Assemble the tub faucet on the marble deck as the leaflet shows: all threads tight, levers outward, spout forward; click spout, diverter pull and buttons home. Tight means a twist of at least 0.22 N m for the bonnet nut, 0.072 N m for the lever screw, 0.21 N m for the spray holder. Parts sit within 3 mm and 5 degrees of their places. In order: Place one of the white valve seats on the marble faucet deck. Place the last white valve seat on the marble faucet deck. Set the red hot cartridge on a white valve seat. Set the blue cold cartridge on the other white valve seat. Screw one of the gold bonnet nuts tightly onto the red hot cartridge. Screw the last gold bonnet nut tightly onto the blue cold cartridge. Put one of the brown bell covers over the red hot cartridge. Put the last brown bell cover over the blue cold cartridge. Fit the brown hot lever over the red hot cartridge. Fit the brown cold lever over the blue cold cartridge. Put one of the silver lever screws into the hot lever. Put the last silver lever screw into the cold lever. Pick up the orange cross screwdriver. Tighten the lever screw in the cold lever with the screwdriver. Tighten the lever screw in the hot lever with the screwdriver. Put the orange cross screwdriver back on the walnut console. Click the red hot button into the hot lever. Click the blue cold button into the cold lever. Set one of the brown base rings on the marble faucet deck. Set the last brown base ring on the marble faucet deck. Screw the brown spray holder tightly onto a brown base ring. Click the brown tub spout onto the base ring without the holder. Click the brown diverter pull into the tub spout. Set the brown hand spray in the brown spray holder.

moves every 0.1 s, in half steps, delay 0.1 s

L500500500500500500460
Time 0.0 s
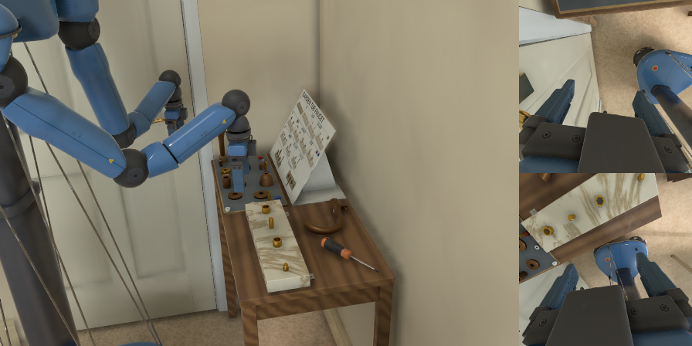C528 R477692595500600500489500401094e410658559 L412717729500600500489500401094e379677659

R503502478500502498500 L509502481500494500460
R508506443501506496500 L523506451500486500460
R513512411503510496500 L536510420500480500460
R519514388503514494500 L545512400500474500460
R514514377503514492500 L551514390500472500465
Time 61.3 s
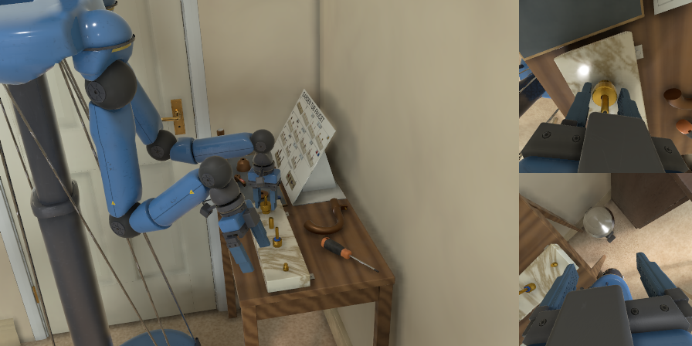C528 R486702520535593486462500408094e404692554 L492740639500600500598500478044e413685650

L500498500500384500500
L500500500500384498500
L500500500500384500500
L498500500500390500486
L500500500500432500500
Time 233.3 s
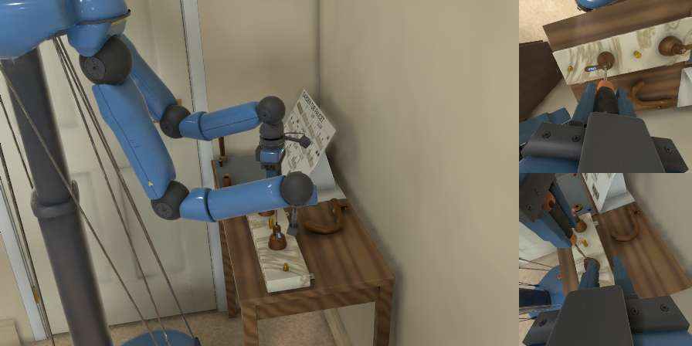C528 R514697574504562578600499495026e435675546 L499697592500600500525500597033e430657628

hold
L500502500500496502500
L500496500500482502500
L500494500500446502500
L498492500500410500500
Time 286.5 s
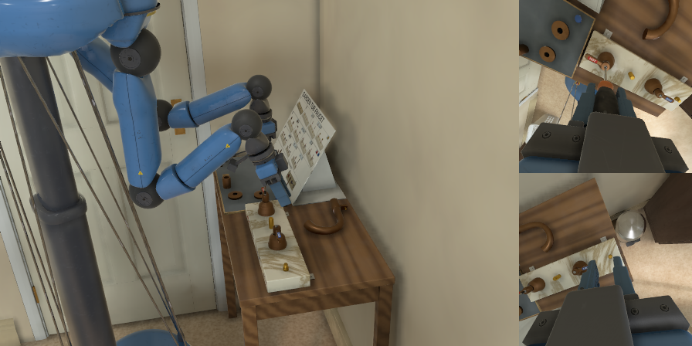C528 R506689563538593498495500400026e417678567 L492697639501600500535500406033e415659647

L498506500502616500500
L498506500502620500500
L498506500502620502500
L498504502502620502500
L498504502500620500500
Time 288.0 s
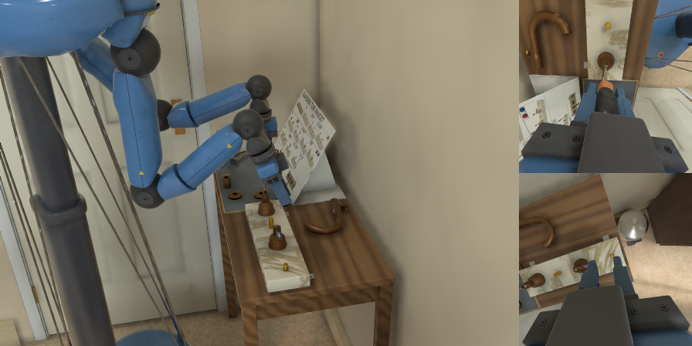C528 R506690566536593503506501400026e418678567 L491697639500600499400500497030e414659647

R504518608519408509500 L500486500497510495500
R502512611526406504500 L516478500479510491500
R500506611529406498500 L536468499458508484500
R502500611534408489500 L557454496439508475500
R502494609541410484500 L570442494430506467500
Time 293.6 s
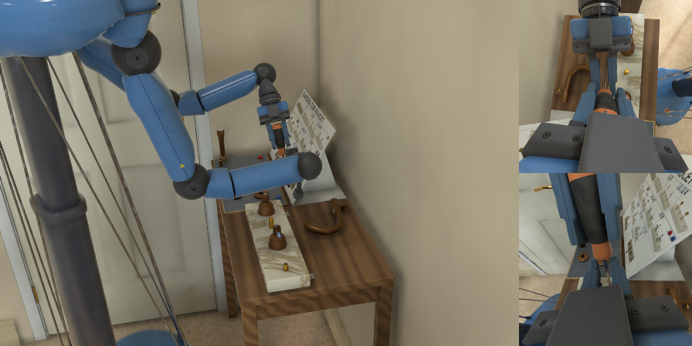C528 R507701641473538588595497531020e445676572 L506688640518581444402515490032e418655662

R498500500500500500480
hold
hold
hold
hold
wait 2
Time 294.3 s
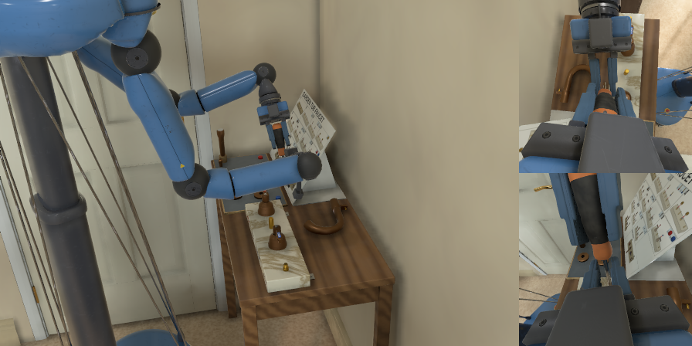C528 R507701641473538588595497531020e445676572 L506688640518581444402515490032e418655662

hold
hold
hold
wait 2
L500498500500500498516
hold
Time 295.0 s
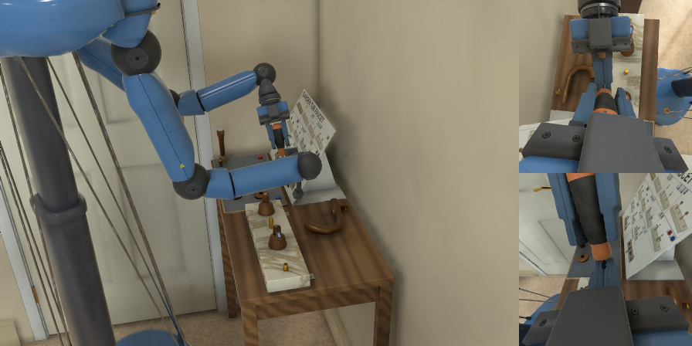C528 R507701641473538588595497530005e445676572 L506688640518581444402515490032e418655662

hold
hold
hold
L500500500
L497486504
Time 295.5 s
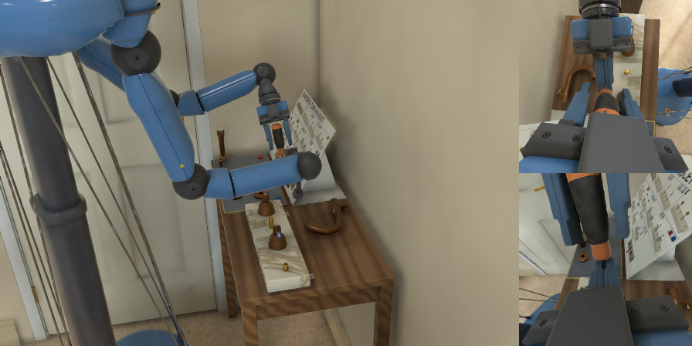C528 R506701641473538588595497531005e445676572 L506687640518581444402515490048e418656662

L494460513
L491440523
L488430527
L488430527
L491442521
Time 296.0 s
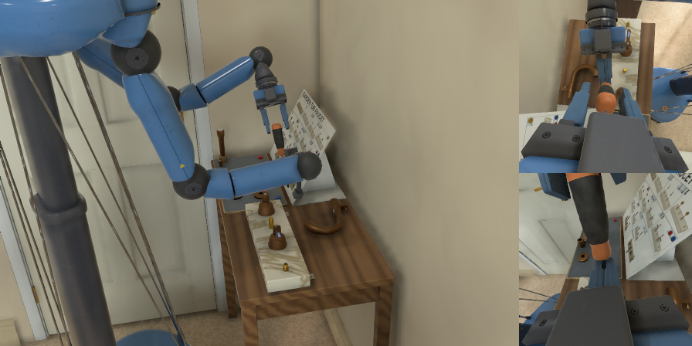C528 R506701641473538588595497531005e445676572 L504674646519581444402516490048e419654664

L494462513
hold
L500496500
hold
hold
R500504500 L498504500
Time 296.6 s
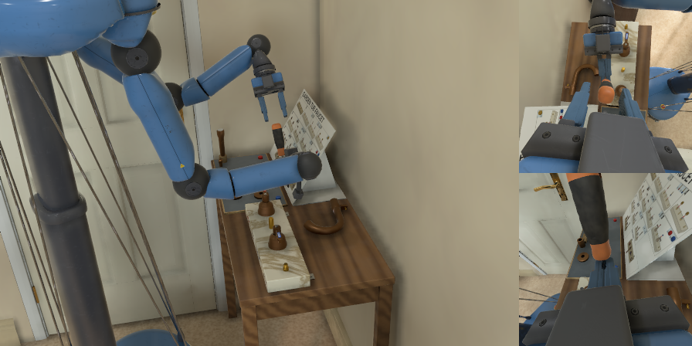C528 R507701641473538588595497531005e445676572 L503667648518581444402515490048e421652666

R500516500e500518500 L498518500e500518500
R500532500e498536500 L500534500e502534500
R500540500e498544500 L500540500e502540500
R500536500e498540500 L500534500e502538500
R500524500e498528500 L500524500e502526500
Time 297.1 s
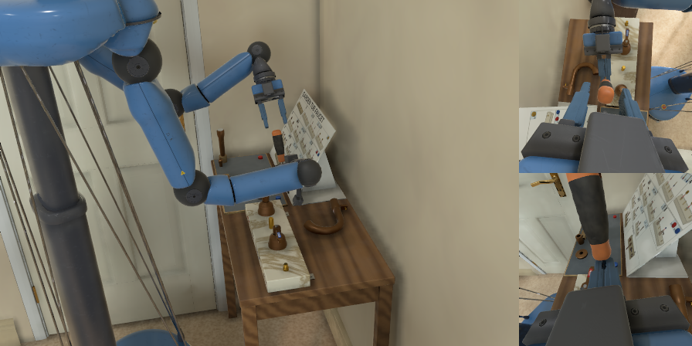C528 R506707641473538588595497531005e445682572 L503674648518581444402515491048e421658666

hold
hold
hold
hold
hold
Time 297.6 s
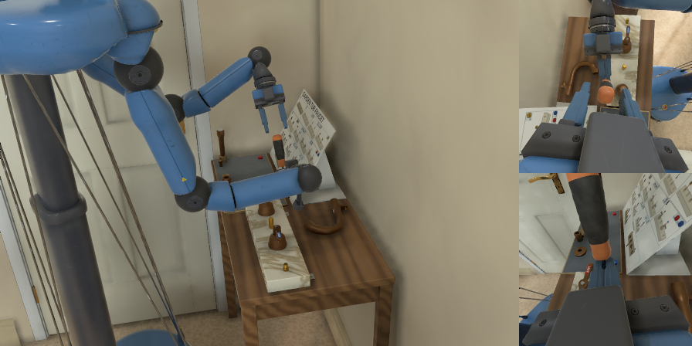C528 R506710641473538588595497531005e445685572 L503677648518581444402515491048e421662666

R520518475489498490500 L492530501510500503484
R542536448476496482500 L484564502521500507500
R557548430467492477500 L480588499531502511500
R567558419459490474500 L476600498537502511500
R572560412455488473500 L473606502539500512500
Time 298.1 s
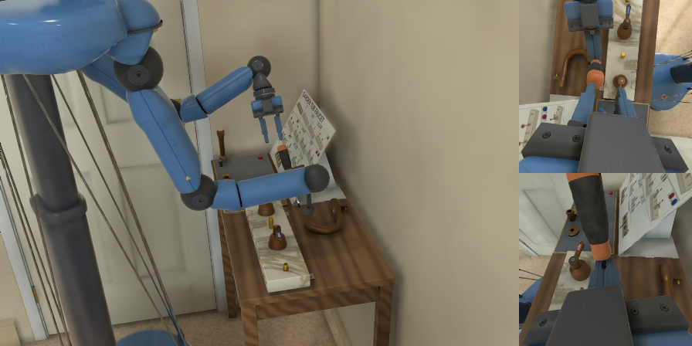C528 R514718632475554580593491535005e450684571 L500689648514589456401512493032e418665662

R572560410455486473500 L473606504539500512500
R572558412455486473500 L473602504537502511500
R572558412455486475500 L473596502535502511500
R574556410455484477500 L480578501529500508500
R574554408455482477500 L486554502521500507500
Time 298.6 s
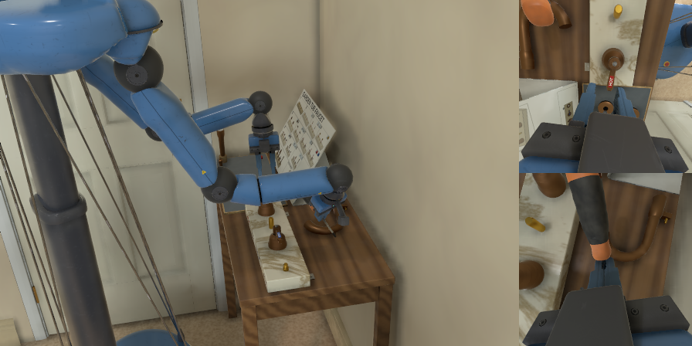C528 R534734607484586548585487552005e464678571 L493718649503599490400502497032e412670653

R574554408455482479500 L492528501512500504500
R569550413456484481500
R555542431464486485500
R537532453473490488500
R520516477487494494500
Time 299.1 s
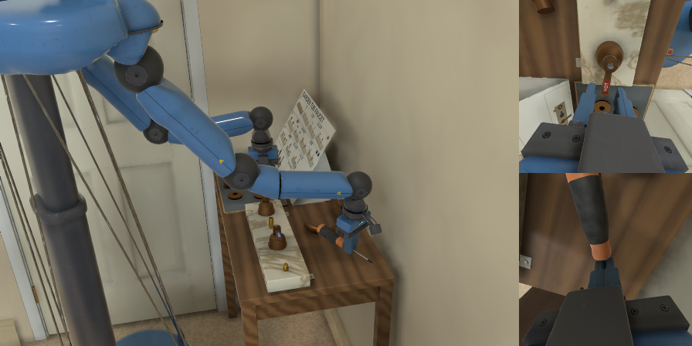C528 R553748583495599509574498567005e478670571 L491725649500600500400500497032e411671651

R505504495
hold
hold
R500508502
R500516502
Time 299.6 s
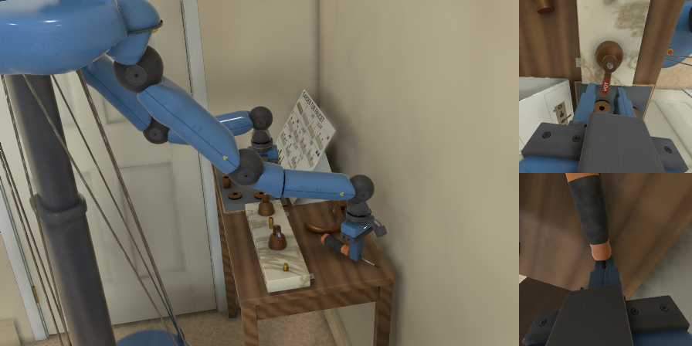C528 R555751580498600503572500570005e480668572 L491725649500600500400500497032e411671651

R500516502
R500510500
R500504500
hold
hold
